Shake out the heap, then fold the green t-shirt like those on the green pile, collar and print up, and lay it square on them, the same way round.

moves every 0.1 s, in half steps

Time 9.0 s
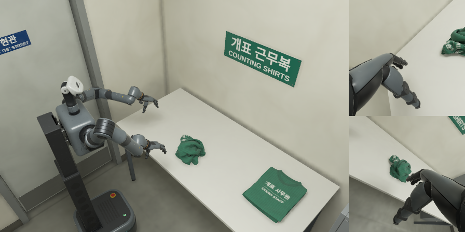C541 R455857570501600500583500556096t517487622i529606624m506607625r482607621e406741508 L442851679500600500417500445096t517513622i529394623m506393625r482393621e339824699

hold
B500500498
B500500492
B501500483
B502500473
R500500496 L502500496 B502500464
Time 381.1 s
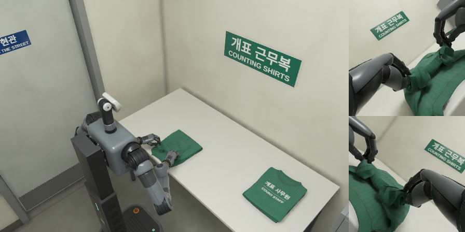C541 R486898598530577557536436568000t516545620i525558624m506558624r487554621e472853470 L456899632560577522428564473000t517456621i525442624m506443624r487447621e325852616

L501498499500502500500
hold
hold
hold
hold
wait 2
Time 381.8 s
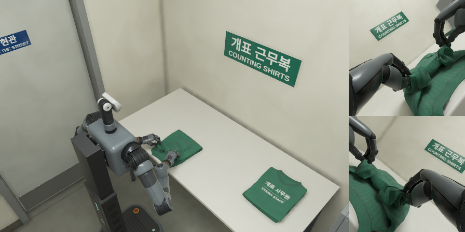C541 R486898599530577557536436568000t516545620i525558624m506558624r487554621e472853470 L456899632560577522428564474000t517456621i525442624m506443624r487447621e325851616

hold
hold
R499504499501500499500 L497502497501500499500
R496506496505500497500 L493506496501500496500
R491510492507500495500 L491512495504498493500
R490514491510502495500 L490516493504498490500
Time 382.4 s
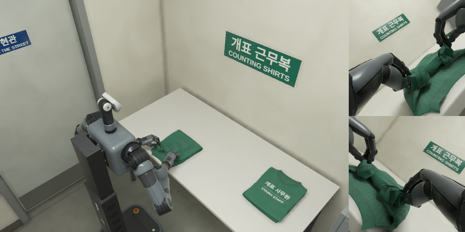C541 R485899597532574559534433566000t516545620i525558624m506558624r487554621e472853469 L455900631563574524431567474000t517455621i525442624m506443624r487447621e325850619

R488518489511502494500 L487518491504500490500
R485520490511500494500 L485520490505500488500
R485520490511500494500 L485520490504500487500
R487522488512500495500t504520491 L485520490504500487500
R488520489510498495500 L487520491504500490500
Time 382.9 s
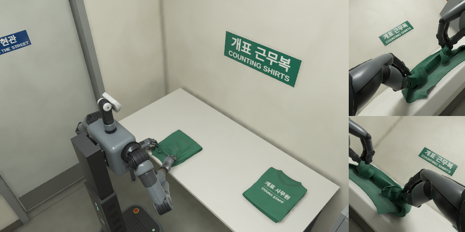C541 R482905595536565567531424557000t516545620i525559624m506558624r487554621e472853471 L451905628571565526439576477000t517455621i525441624m506443624r487447621e327849623

R490516491508498497500 L490518491504502493500
R493512493505500497500i499484494m500491496r500499500 L493514493503502494500
R493510496504500498500 L494510497501500496500
Rt504520490 L497504497
Ri499483493
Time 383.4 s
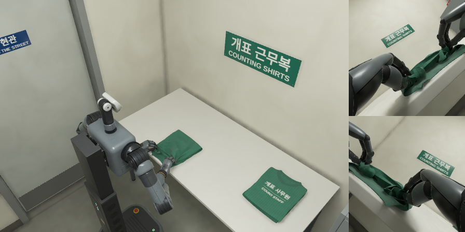C541 R480907594537562570529421554000t516545621i525558624m506558624r487553621e472854472 L450908627574562527442579479000t517455621i525441624m506443624r487447621e328849624

R500500500500500500500 L499500499
hold
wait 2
R500498497492500503500 L500498500498500509500
R500496494485500508500t503513494i499488495m500494497r500502500 L497498500494500516500t502487495i499512496m500505498r500498500
R500496494481500510500t501498500i500497499m500500499r499506500 L496496499494500519500t501502501i500503499m500499500r499494500
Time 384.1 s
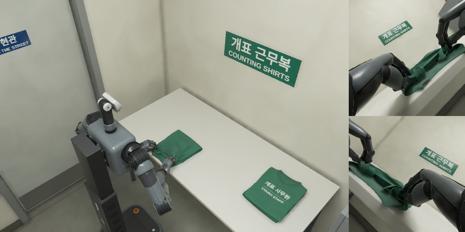C541 R480907593534568565532427560000t516545621i525558624m506558624r487554621e472853470 L449908627569568525436573477000t517456621i525441625m506443624r487446621e326848623

R501496496481500510500t501490502i500501500m500502500r499507500 L497496500493500520500t500510503i500499500m500497501r499492500e480498477
R500496497481500510500t501484502i501506500m500506500r499508500 L499494499493500520500t500515503i501494500m500493501r499491500
R500494497481500510500t501488503i500504501m500503501r500504500 L499494499493500520500t500512502i500496501m500497501r500497500
R499494499481500510500t500489501i501508500m500507500r499507500 L499494499493500520500t500510500i501493500m500494500r499494500
R499496499482500511500t500497500i500503500m500503500r500504500 L499494499493500520500t500502500i500499500m500499500r500499500e489520428
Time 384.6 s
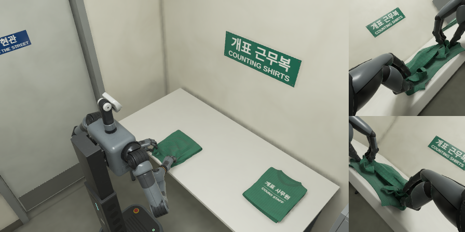C541 R480906592528580553537440571018t517529624i525563625m506563625r486563621e467853466 L448907627556580521425560473017t517471624i525437625m506437625r486437621e322849614

R500494497482502511500t500495500i501506500m500506500r499507500 L499492499494500519500t500505500i501494500m500494500r499493500e495520437
R500494497481502510500t500499500i500502500m500502500r500502500 L500490500494500519500t500501500i500498500m500498500r500498500e500504492
R500496497481500510500t500494500i501506500m500506500r499506500 L500492500494500519500t500506500i501493500m500493500r499493500
R500496500481500510500t500498500i500502500m500502500r500502500 L499498501493500520500t500501500i500499500m500499500r500499500
R500498500482500508500t500493500i501506500m500506500r499506500 L497502503494498519500t500506500i501494500m500494500r499494500
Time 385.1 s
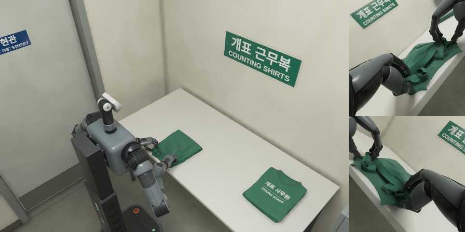C541 R479905591520591537543459580031t517523624i526571625m506570625r485571621e469852467 L448906627539591514415542469029t517476624i526430625m506431625r485430621e322849617

R499500499486500506500t500498500i500502500m500502500r500502500 L496502502497498516500t500502500i500499500m500499500r500499500
R498500496489500506500t500493500i501506500m500506500r499506500 L496500499496500513500t500507500i501494500m500493500r499493500
R500498494489500506500t500498500i500502500m500502500r500502500 L496498499495500512500t500502500i500499500m500499500r500499500
R500498497489500506500t500493500i501506500m500507500r499507500 L497498500495500512500t500506500i501494500m500494500r499494500
R499500499489500506500t500498500i500501500m500502500r500502500 L499500501496500510500t500501500i500499500m500499500r500499500
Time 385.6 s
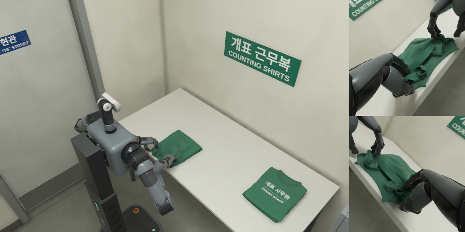C541 R479905590514595527545470584045t517516624i526577625m506578625r485578621e474851469 L446906627528595510410530467041t517482624i526424625m506424625r485424621e325844627

R500502497t500493500i501506500m500506500r499507500 L496502502499500507500t500507500i501494500m500494500r499494500
R498504496497500500500t500498500i500502500m500501500r500501500 L496504499t500502500i500499500m500499500r500499500
R497504495t500493500i501507500m500506500r499506500 L494504497500500503500t500507500i501494500m500494500r499494500
R497504495499500501500t500498500i500502500m500502500r500501500 L494504497t500501500i500499500m500499500r500499500
R498506496t500494500i501506500m500507500r499506500 L496504499t500506500i501494500m500493500r499494500
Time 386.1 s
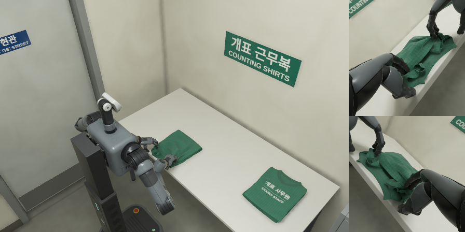C541 R478906588513596524545473585056t517510624i527583625m506583625r484583621e475850469 L445907626525596510410527467052t517488624i527419625m506419625r484419621e325843629

R498506496t500498500i500502500m500502500r500502500 L496506499t500501500i500498500m500498500r500498500
R498506496t500493500i501507500m500507500r499507500 L496506499499500501500t500507500i501493500m500493500r499493500
R498504496t500494500r499506500 L496504499t500508500i501492500m500493500r499492500
R498502496497500500500m500505500 L497502500
hold
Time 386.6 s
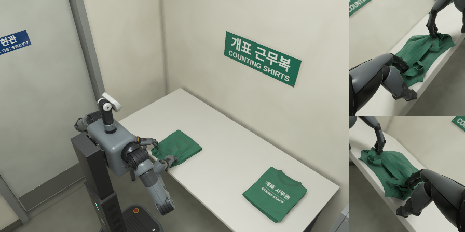C541 R478908587513597523545474585071t517503624i528590625m506591625r483591621e475850468 L444908626525597509409526467070t516497624i528409625m506410625r483409621e325843629

R500500500500500500500
hold
hold
hold
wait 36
R500496503499500501500 L501496499499500501500
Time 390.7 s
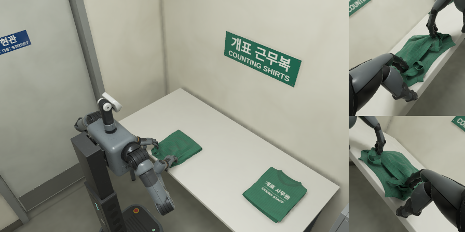C541 R478908587513596523545474585072t517502624i528590625m506591625r483591621e475850468 L444908626525597509409526467072t516498624i528409625m506410625r483409621e325843629

R502490504495500503500 L503490500499500504500
R503482508493500505500 L507482501498498509500
R503480511490500505500 L509480502495498512500
R504480514488500508500 L513478504494500513500
R505482518485498508500 L516480501495500514500
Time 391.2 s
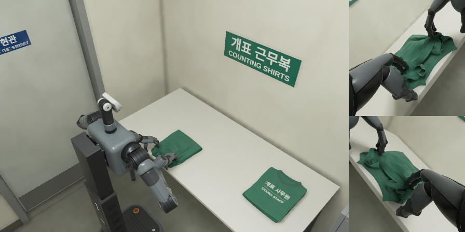C541 R478904589508598516547482587072t517502624i528590625m506591625r483591621e480849472 L445904626517598506408518466072t516498624i528409625m506410625r483409621e329841635

R508484524484498509500 L521484503495500517500
R510488528484500509500 L527490506494500519500
R510490531484500509500 L533490508492500517500
R510494531482500508500 L533494508492500517500
R507502525484500509500 L526502504492500517500
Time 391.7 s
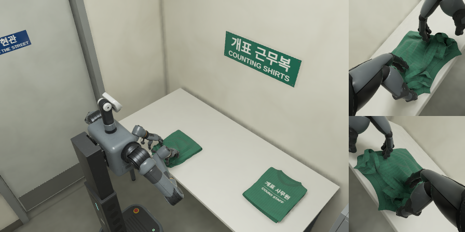C541 R481901596500600500547500588072t517502624i528590625m506591625r483591621e488850485 L452902627501600500406501465072t516498624i528409625m506409625r483409621e342842643

R502512518485500508500 L518512500494500516500
R499518510489500506500 L511518499496500513500
R497518503493500505500 L503518497498500509500
R490514493 L492514491
R481508486e497498489 L482508484501500499500e487498496
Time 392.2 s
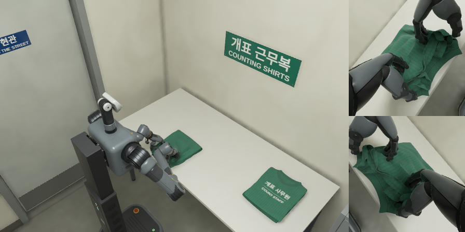C541 R480905598495599491547510588072t517502624i528590625m506591625r483591621e489852491 L454906626490599496407490465072t516498624i528409625m506409625r483409621e348844645

R476506479503500497500 L476506479
R475506477 L475506477501500496500
R477506477505500497500 L476506479503500494500
R479506479507500495500 L476506482503500494500
R478506480507500495500 L476506482502500491500
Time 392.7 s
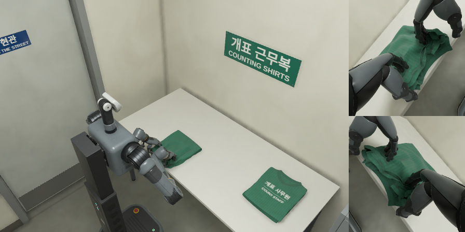C541 R475906593497600495547506588072t517502624i528591625m506591625r483591621e486852485 L448907622494600498406494465072t516498624i528409625m506409625r483409621e342843642

R478506480508500497500 L478508480502500491500
R478506480508500497500 L476506479504502493500
R476506479508498497500 L476504479502500491500
R476506479510500495500 L476506479504500490500
R478504480508500494500 L478504480504500490500
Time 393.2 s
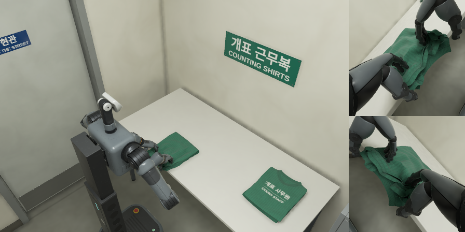C541 R468908587501600503547497588072t517502624i528591625m506591625r483591621e480852477 L442909616503600501406503465072t516498624i528409625m506409625r483409621e333843636

R483498483507500495500 L481500486504500493500
R491494486505500497500 L487494494503500494500
R498486490504500498500 L490486499501500496500
R501480493504500498500 L493480502501500496500
R504480496 L495480503e492484509
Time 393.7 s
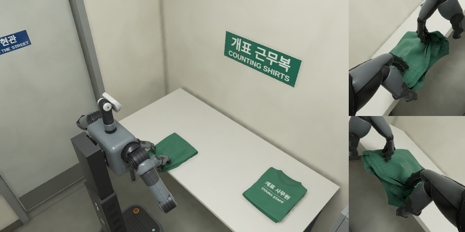C541 R466905584504600509546490588072t517502624i528591625m506591625r483591621e478851472 L438906614509600504407510465072t516498624i528409625m506409625r483409621e328841633

R503484497 L496486502
L499492501
hold
hold
hold
hold
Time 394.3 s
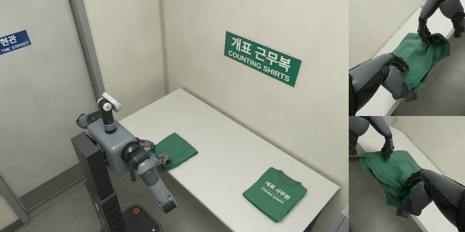C541 R466903584504600509546490588072t517502624i528591625m506591625r483591621e478850471 L438904615509599504407510465072t516498624i528409625m506409625r483409621e327840635

R501498499e507494498 L497502500501500496500
R504498498e508494500 L496504502504500490500
R508498497501500499500 L493508502505500486500
R508498497 L490510502506500481500
R510498495 L489512503509500475500
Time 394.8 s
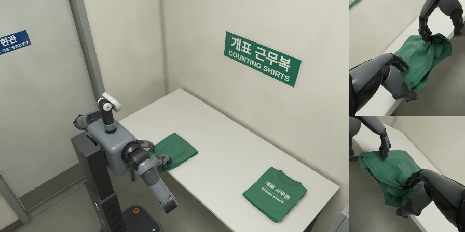C541 R468903583505599509546489588072t517502624i528591625m506591625r483591621e479849471 L437905615519598507408521466072t516498624i528409625m506409625r483409621e323839630

R510498495 L489514503510502474500
R510500495 L490516502510502471500
R508500494 L492518503510500471500e471510442
R508500494 L490524502510500474500
R507500495 L492524503510500474500t500501500r500501500
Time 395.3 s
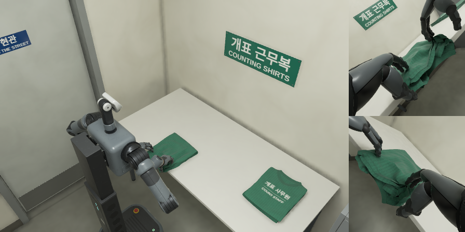C541 R470903582505599509546489588072t517502624i528591625m506591625r483591621e480847469 L435909617543589516417546469072t516498624i528409625m506409625r483409621e315841616

R504502496 L496526504510500474500t501497500i500502500m500501499
R500504494 L499524504508500473500t500499500i500501500
R497506495 L502522504508502473500t500497500i500501500m500501500r500505500
R494508492 L502522504508502473500t500499500i500501500m500502500r500503500
R490508491 L504524504508500473500t500498500m500501500r500505500
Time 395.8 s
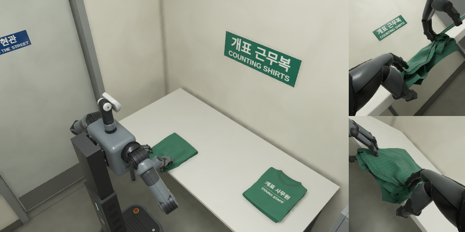C541 R470904580505599509546489588072t517502624i528591625m506591625r483591621e479846468 L435915618564573524431568475069t517496624i527410625m506411625r484413621e320844622

R485510487 L507522501510500474500t501491500i500506500m500503500r500504500
R482512484503500500500 L507514501507500480500t500496500i500504500m500504500r500502500
R481514483504500498500 L506508503505500486500t500495500m500503500r500503500
R481514483504500498500 L503504500502500491500t500488499i499508500m500506500r500504500
R479512481505500497500 L503502500503500494500t500501500i500500499m500501500r500502500
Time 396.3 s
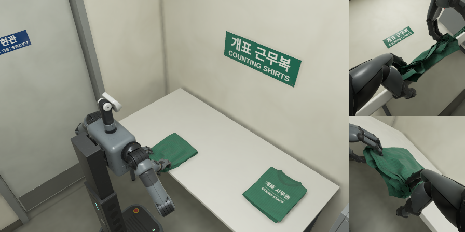C541 R465907576506599512546487588072t517502624i528591625m506591625r483591621e475846464 L437918619576559528444581479056t517487624i527415625m506415624r484417621e326850621

R478514480507500495500e480496480 Lt500497500i500503500m500503500r500504500
R479514479511500494500e477494477 L501500501501500499500t500505500i500501500r500499500
R486504485516500491500m500499500e476490476 L501498501501500499500
R494492492519500490500
R500484497522500490500 Lm500501500
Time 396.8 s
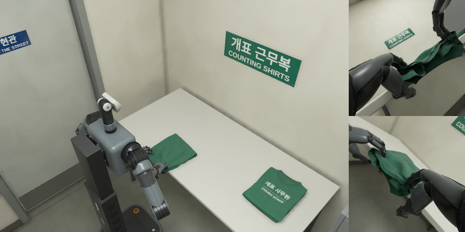C541 R461908573513596524545473585072t517502624i528591625m506591625r483591621e469844458 L438918619577557528446582481055t517488624i527417625m506417625r484418621e327850621

R503486500523500489500 Li500501500
R509492505522500487500 Lm500501500
R513500509521500489500
R519504514518500492500
R519506517515500492500 Li500501500
